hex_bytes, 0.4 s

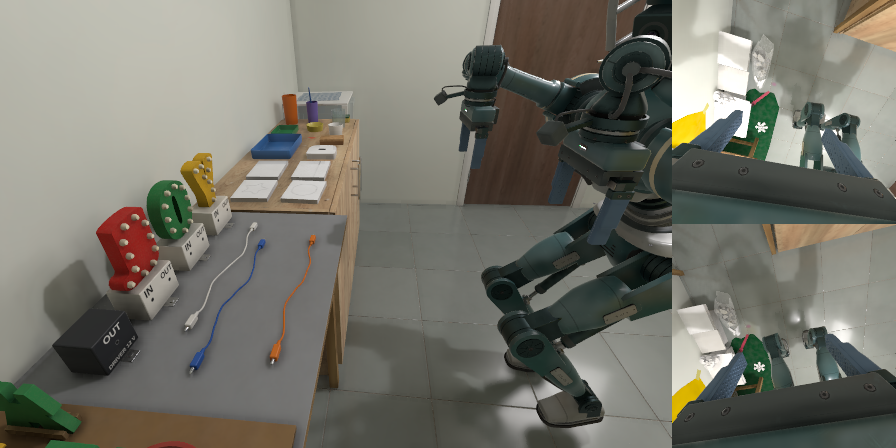R 319 293 789, 0 100 0, 9 0 100, 110. L 359 267 442, 0 100 0, 9 0 100, 110. Base. Camera 481, -2 52 85, 100 4 0

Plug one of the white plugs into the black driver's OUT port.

800800800800800800000800800800800800800000E0A95B8F3
